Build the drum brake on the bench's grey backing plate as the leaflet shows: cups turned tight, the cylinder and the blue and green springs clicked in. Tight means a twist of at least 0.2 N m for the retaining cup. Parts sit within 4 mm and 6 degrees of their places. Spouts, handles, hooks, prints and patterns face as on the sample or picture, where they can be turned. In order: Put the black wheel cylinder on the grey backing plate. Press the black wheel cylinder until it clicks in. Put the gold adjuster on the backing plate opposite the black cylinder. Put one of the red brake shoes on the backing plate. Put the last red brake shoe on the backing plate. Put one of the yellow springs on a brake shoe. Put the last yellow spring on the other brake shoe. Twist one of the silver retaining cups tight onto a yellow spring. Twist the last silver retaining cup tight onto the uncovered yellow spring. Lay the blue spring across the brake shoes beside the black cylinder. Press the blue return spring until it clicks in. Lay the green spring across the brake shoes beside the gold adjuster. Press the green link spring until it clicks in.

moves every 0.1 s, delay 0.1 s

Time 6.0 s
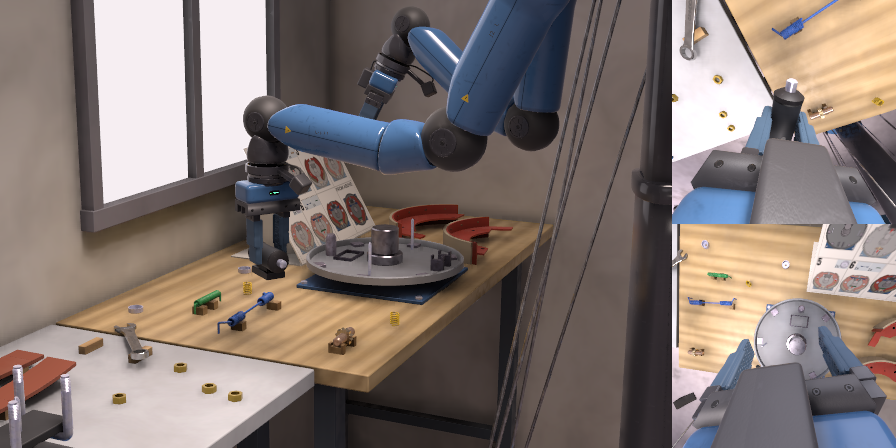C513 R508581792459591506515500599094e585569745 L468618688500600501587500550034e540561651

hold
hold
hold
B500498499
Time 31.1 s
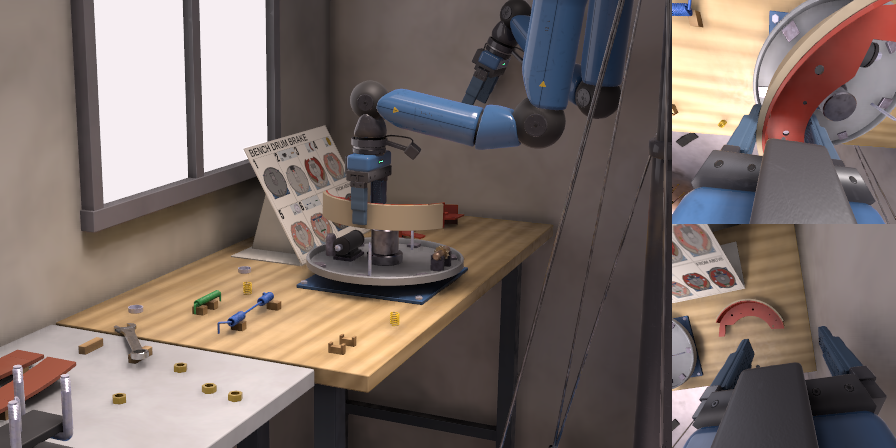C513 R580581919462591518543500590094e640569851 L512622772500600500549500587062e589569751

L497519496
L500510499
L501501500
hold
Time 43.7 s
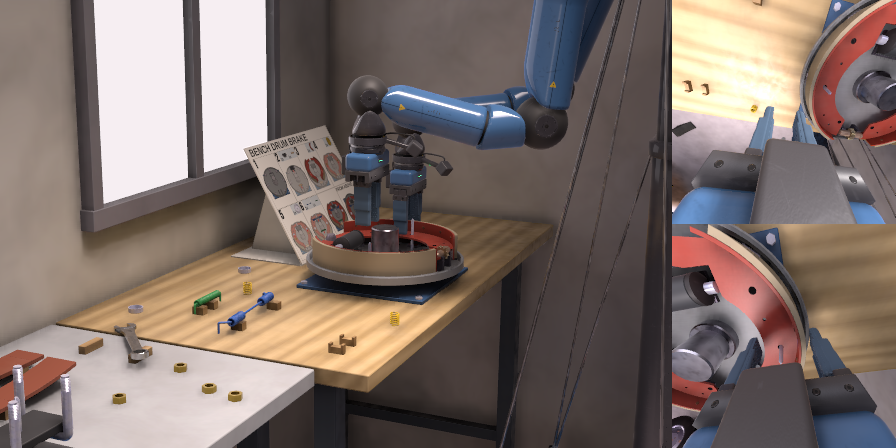C513 R535635822499600500542501591069e613564840 L512616745500600500541500591029e591569749

R515461532503500505500 L518519460499497500500
R518468539502500505500 L517525463499496500500
R519474542502500504500 L514532469499495500500
R520479544503500504500 L510537476499496500500
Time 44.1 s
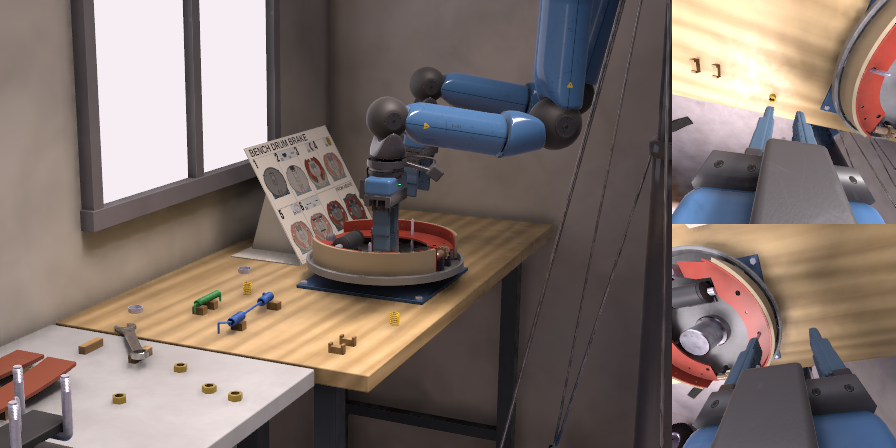C513 R541618835491600503542501591069e625567844 L519625727500600501536500593029e596569749

R521481546503501504500 L506541483500496500500
R522481546503501504500 L503538490500497500500
R522481545503500505500 L502529496499498500500
R521481546503500505500 L501517500
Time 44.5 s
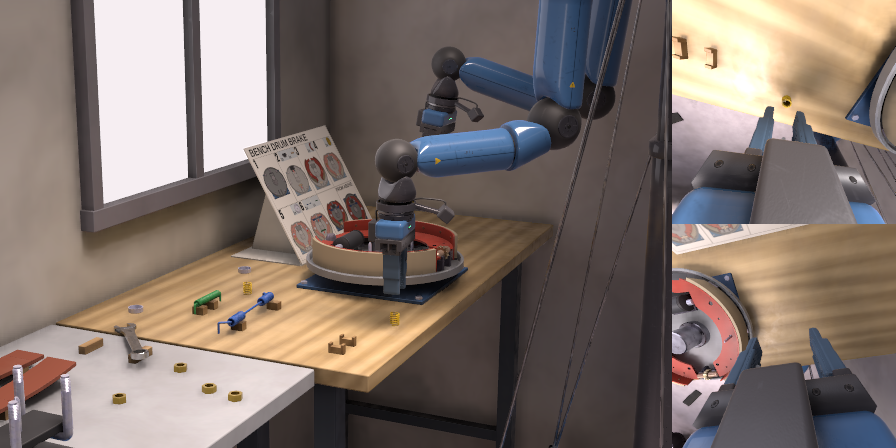C513 R550608855485599507543500590069e637569847 L523642719500600501531499595029e596569749

R521481546503500505500 L500506501
R522481546503500505500
R522482546503500504500
R521481546503501504500 L500500500
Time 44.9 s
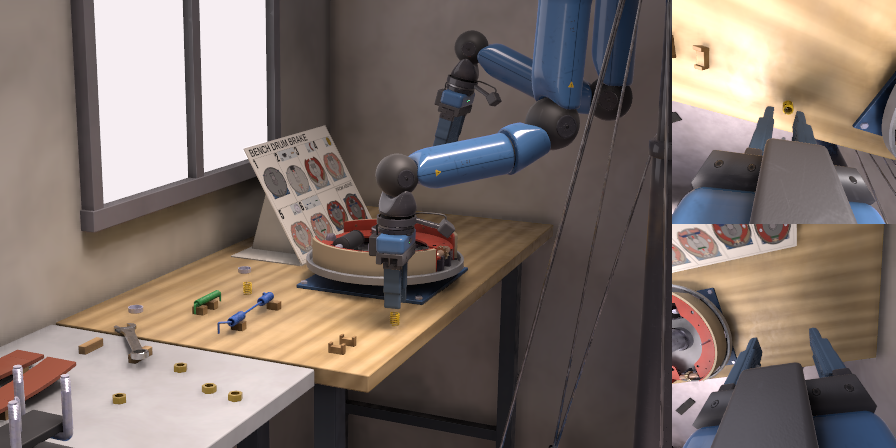C513 R560600875476597510542501591069e645569846 L523647719500600500530500595029e595569748

R521481546503501505500
R521481546503500505500
R521481546503500504500
R521481546503500504500
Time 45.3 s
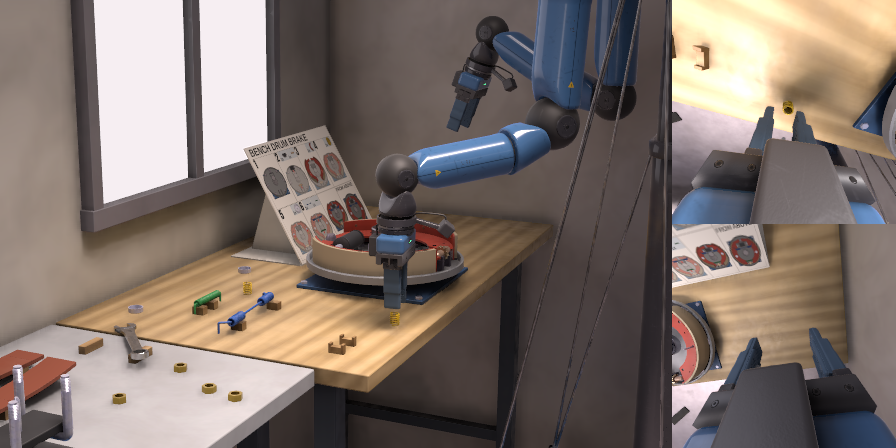C513 R569591895469594514543501590069e646569844 L523647719500600500530500595029e595569748

R521481546503500505500
R519484540502501504500
R514488530502501502500
R508492519502500501500
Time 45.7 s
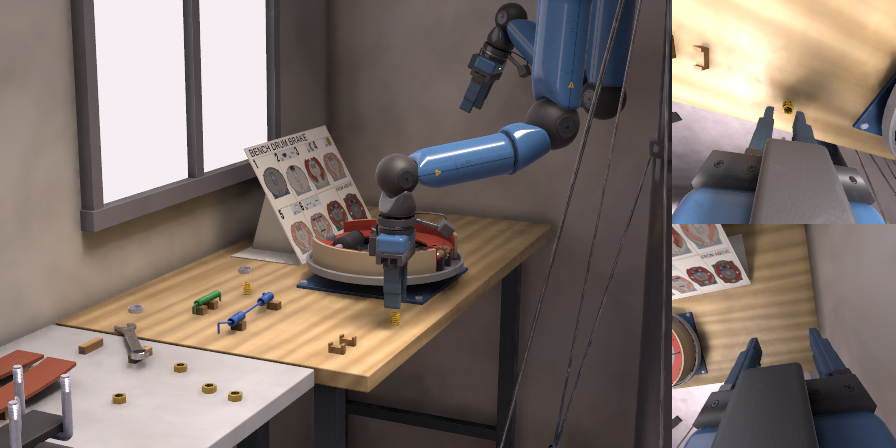C513 R577584912464592517543501590069e642569849 L523647719500600500530500595029e595569748

R504496507501500501500
R501499501
hold
hold
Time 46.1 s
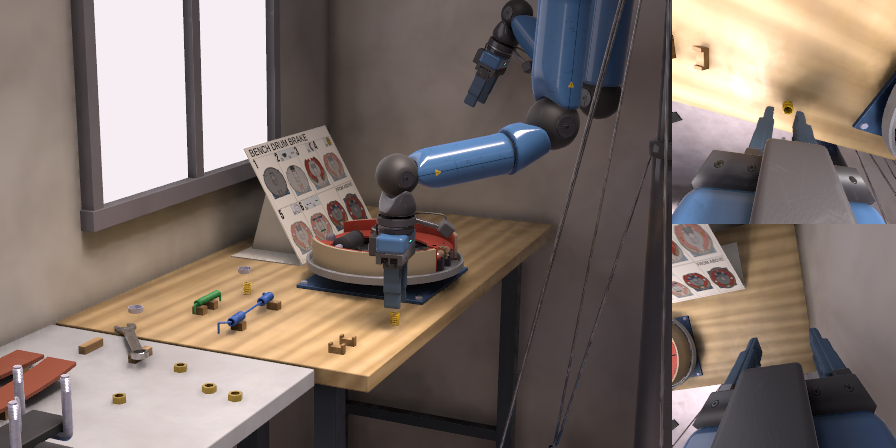C513 R581581919462591518543500590069e641569851 L523647719500600500530500595029e595569748

L500506503
L500513506
L500515505
L500514501
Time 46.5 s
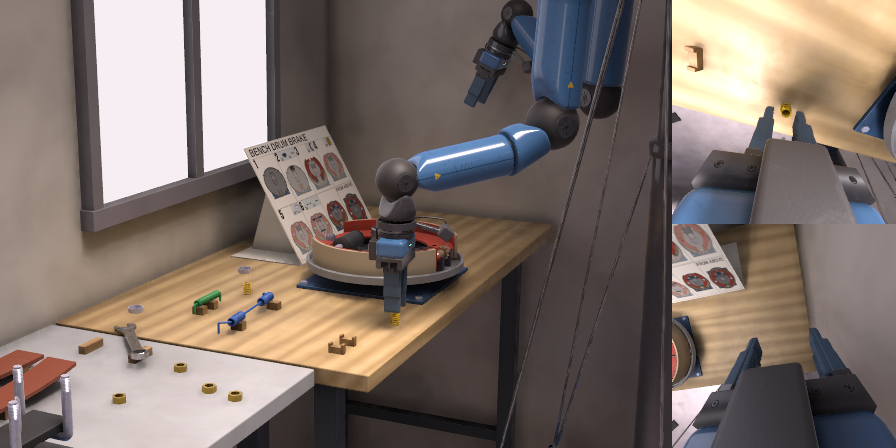C513 R581581919462591518543500590069e641569851 L523649720500600500530500595029e595569748

L500509500
hold
hold
hold
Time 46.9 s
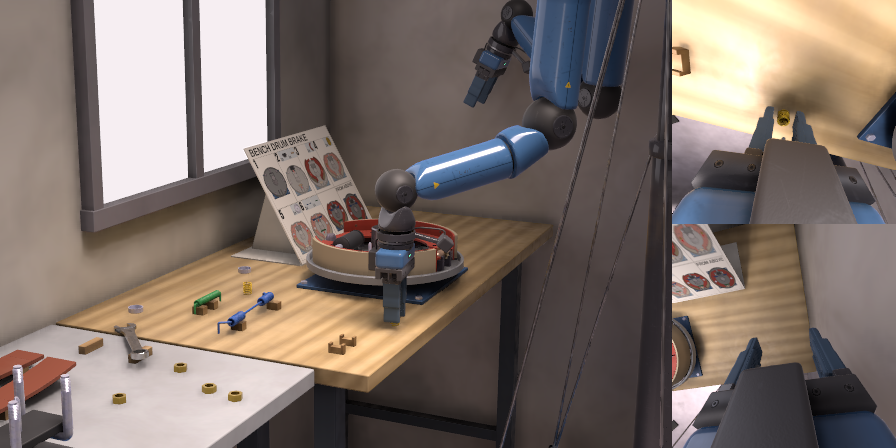C513 R581581919462591518543500590069e640569851 L523654721500600500530500595029e594569748

L501499500500500500471
hold
hold
hold
hold
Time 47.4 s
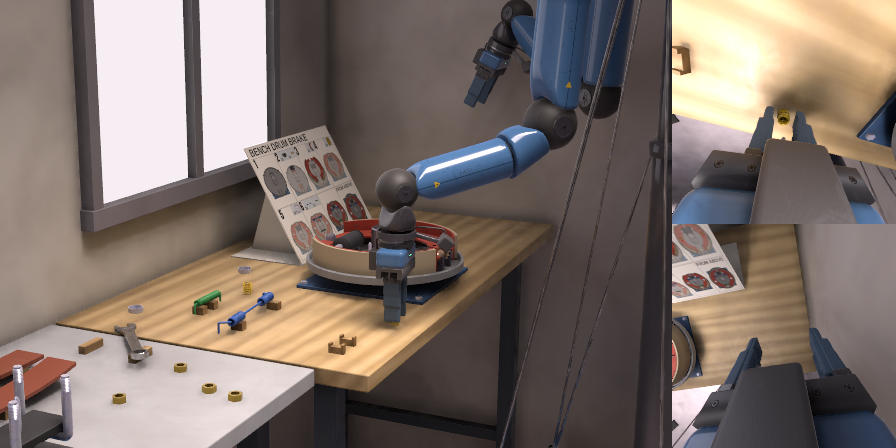C513 R581581919462591518543500590069e641569851 L523654721500600500530500595024e594569748

hold
L500493500
L500481500
L501468501500499500500
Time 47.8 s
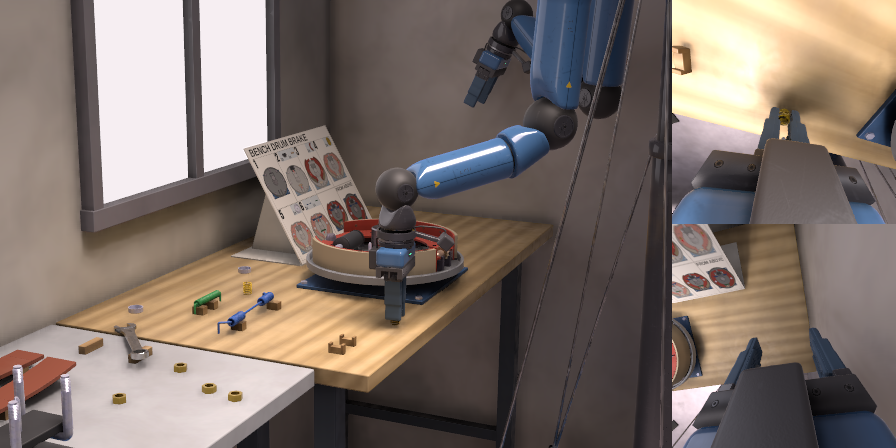C513 R581581919462591518543500590069e640569851 L523652721500600500530500595016e594569748

L502457503500496500500
L504452509500493499500
L507452517501491499500
L511460527501490499500
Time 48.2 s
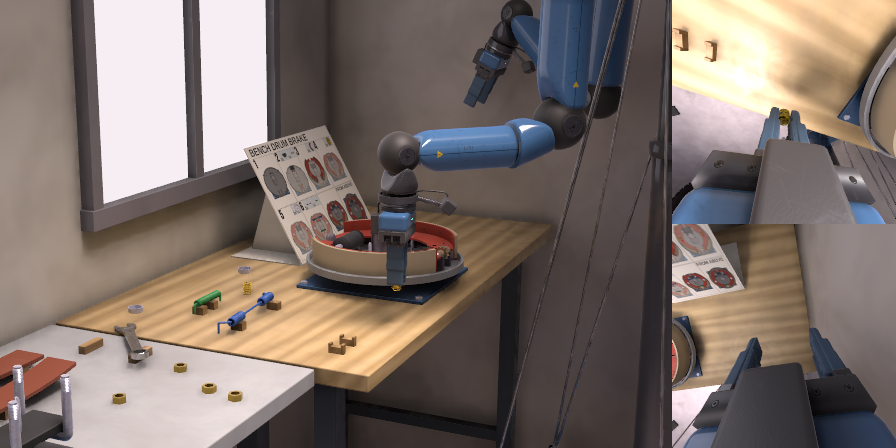C513 R581581919462591518543500590069e640569851 L524635723500600500524501597016e599569750

L515472536500489500500
L516484537500491500500
L514493530501494500500
L509499519501496500500
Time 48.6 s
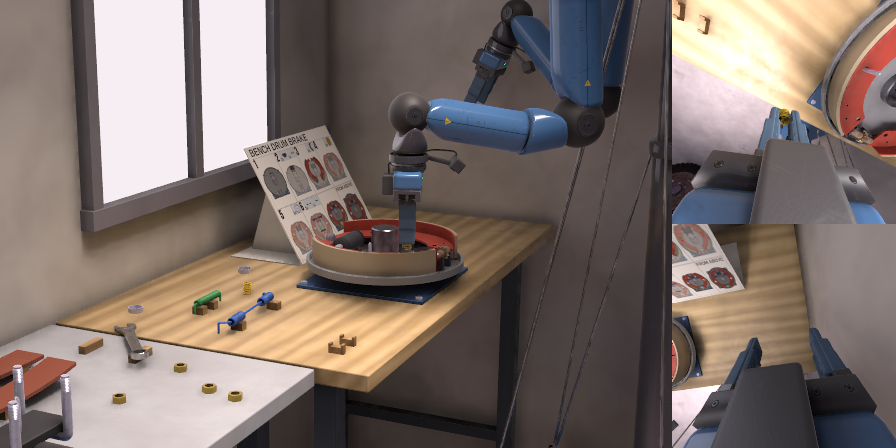C513 R581581919462591518543500590069e641569851 L529622735500600499511501599016e608569751

L503501508
L500500502
hold
L500500500
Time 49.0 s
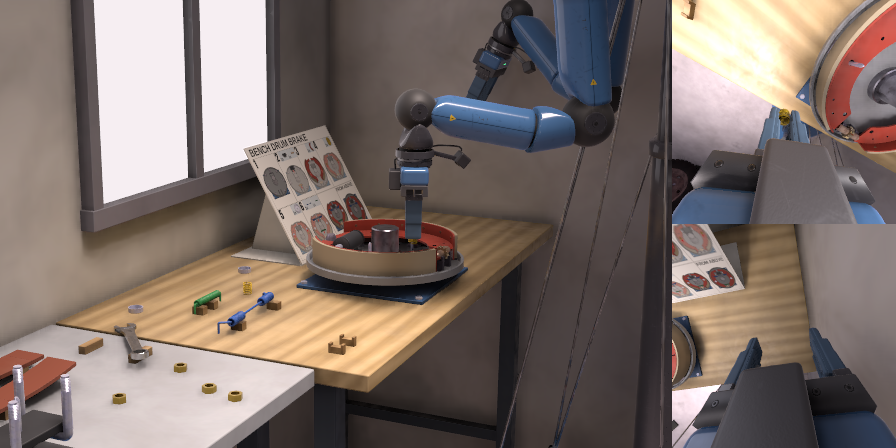C513 R581581919462591518543500590069e641569851 L532621742500600500506500600016e611568751

hold
hold
L500500501
hold
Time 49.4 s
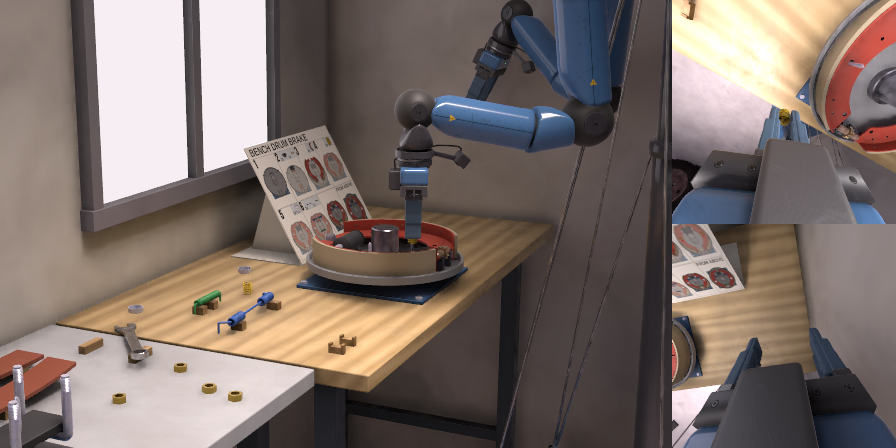C513 R581581919462591518543500590069e640569851 L532621742500600500506500600016e611568751

hold
hold
B500502498
B499507493
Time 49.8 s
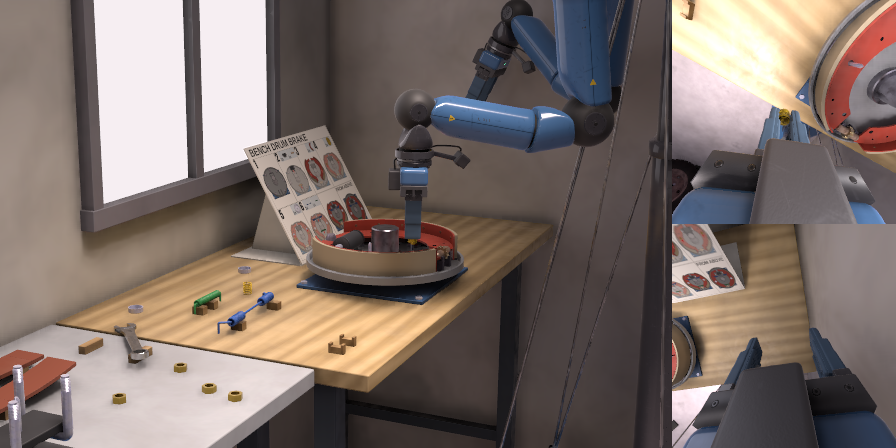C513 R581581919462591518543500590069e640569851 L532621742500600500506500600016e611568751

B498513486
B497520479
B496526472
L499501497 B495532465
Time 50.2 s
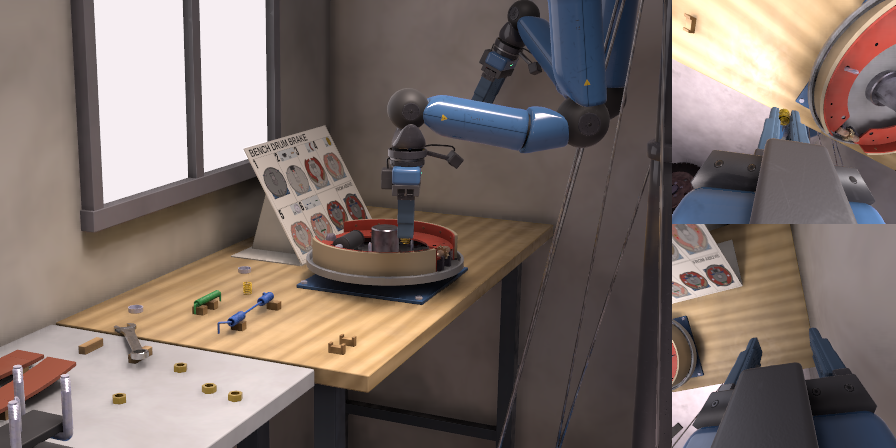C513 R586582916463591520548500588069e641569846 L528621742499600500511500599016e608568747

B494537459
B494541455
B494544451
B494548447
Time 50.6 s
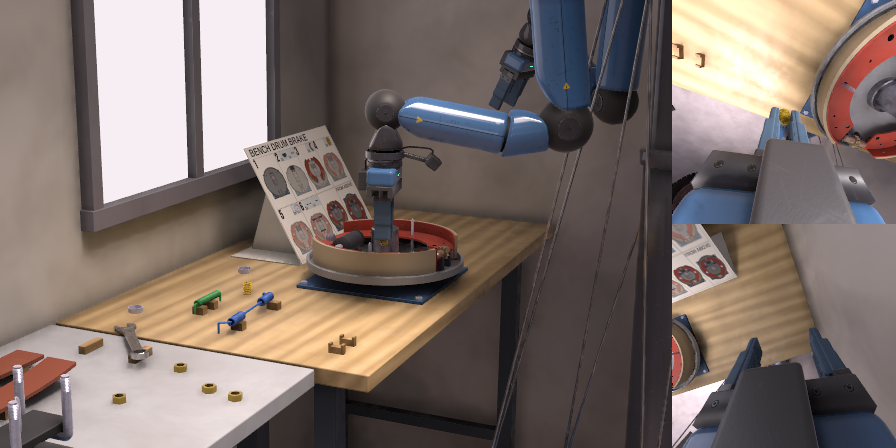C513 R597581905466591525559500581069e643569829 L517621739499600500524500597016e598568735

B493550444
B493552442
B494552442
B494552443
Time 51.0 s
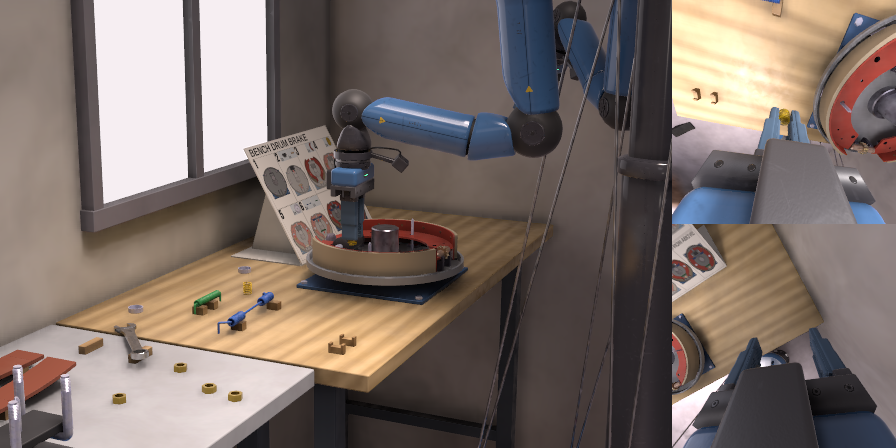C513 R610581889471591531572500569069e643569807 L502621740500600500541500591016e582568722

B493550444
B493548446
B494545450
B495542454
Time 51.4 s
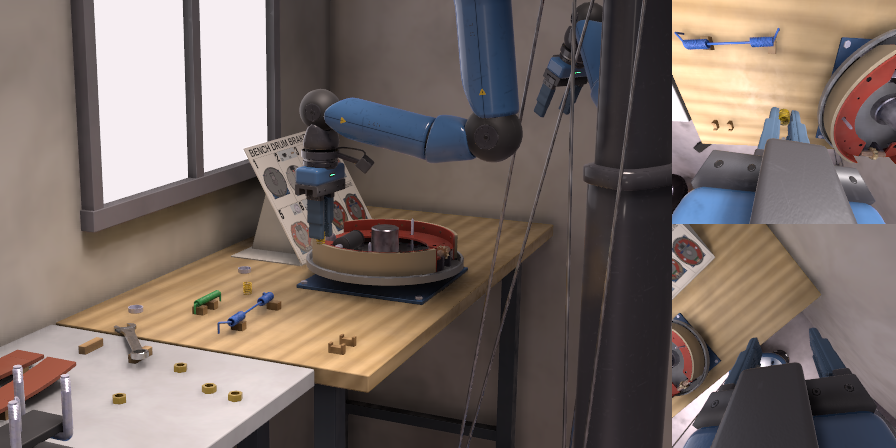C513 R620581871476591535583500556069e638569784 L488621743500600500556500583016e563568711

B495538458
B495532464
B495526470
B496521477
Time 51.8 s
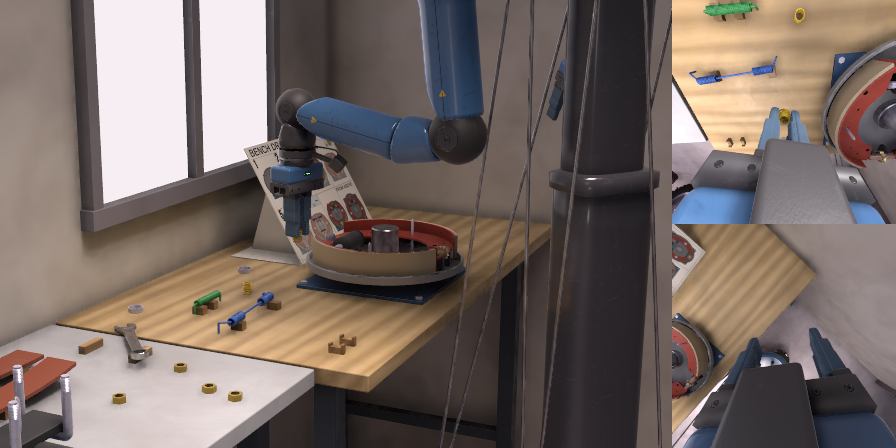C513 R624581857481591538589500545069e631569768 L478622746500600500566500575016e548568706

B498515484
B499507491
hold
hold
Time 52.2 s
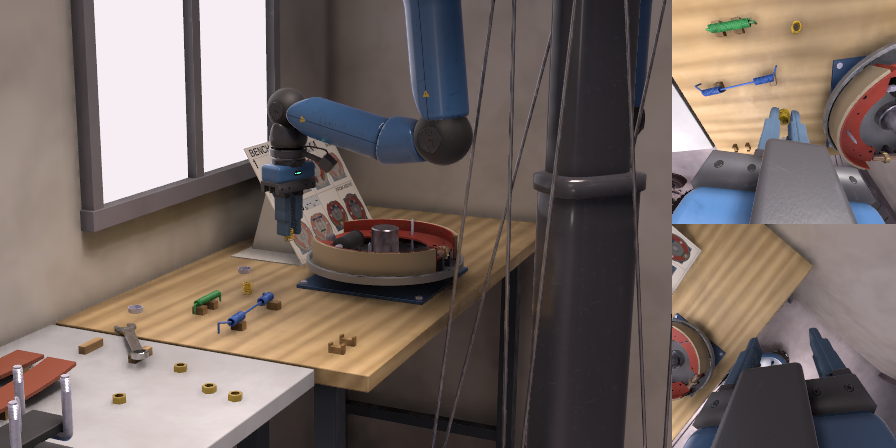C513 R626581852483591539591500541069e628569762 L475622748500600501569500572016e541568704

hold
hold
hold
hold
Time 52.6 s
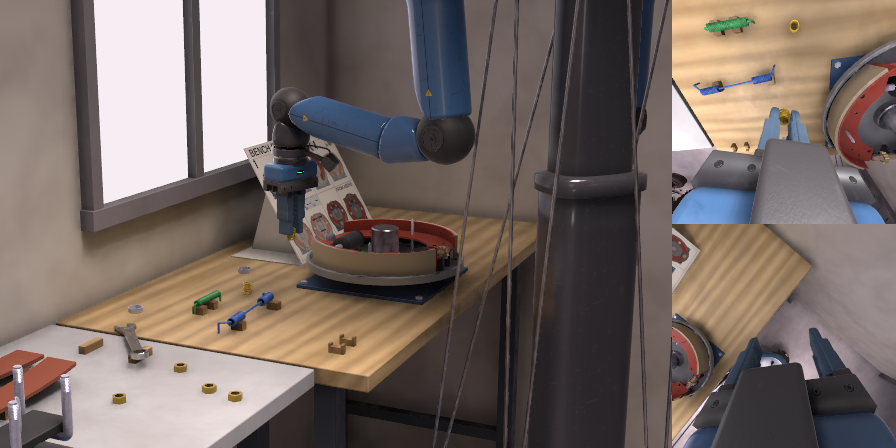C513 R627581853482591539591500541069e629569762 L475621749500600500569500572016e542568704

hold
hold
hold
L512499506500496500500
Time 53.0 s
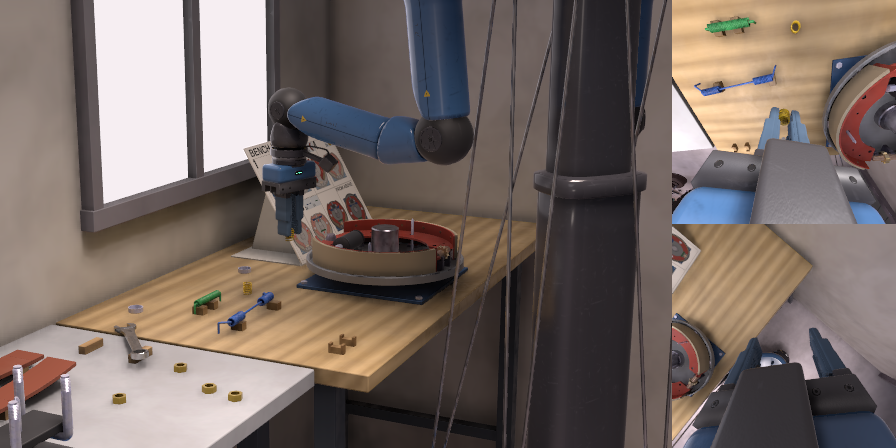C513 R626581852483591539591500541069e628569762 L475621748500600500569500572016e542568704

L523500512500492500500
L534500517500489500500
L542500521501486499500
L545500523501485499500
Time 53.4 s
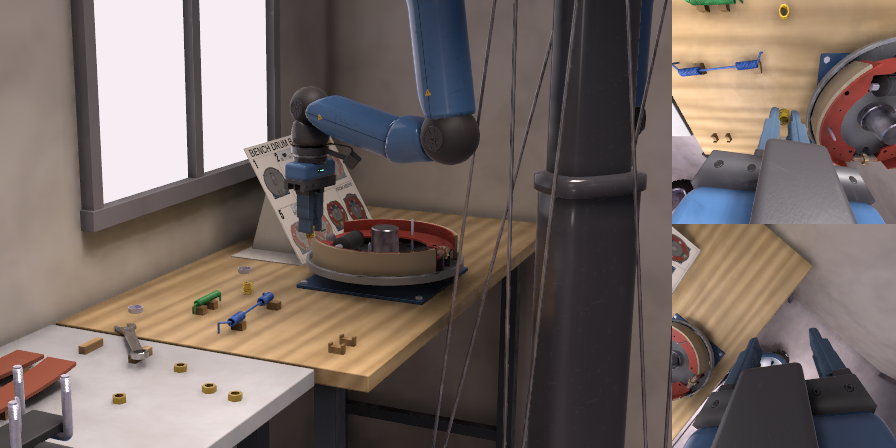C513 R626581853483591539591500541069e628569762 L487621754499600500558500581016e543567699

L546500523500485499500
L545500523500485500500
L542502522501486499500
L529508515501489499500
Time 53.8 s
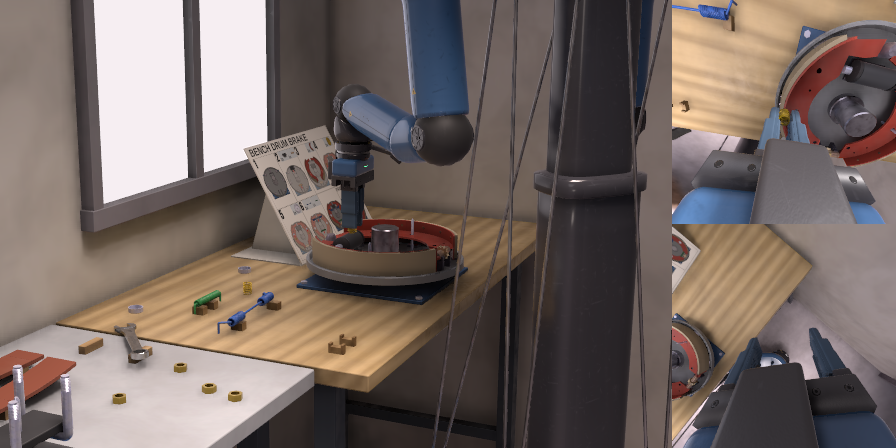C513 R626581853483591539591500541069e628569762 L507622764499600500538501592016e539567692

L515513508501493499500
L506510503
hold
hold
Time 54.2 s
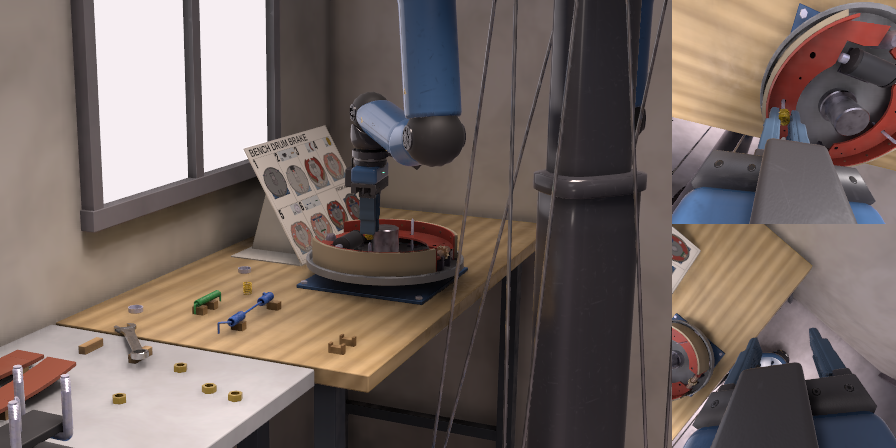C513 R626581853483591539591500541069e628569762 L513626768500600501530499595016e536567691

hold
L500507500499500500500
L501514500
L500518500
L500519500
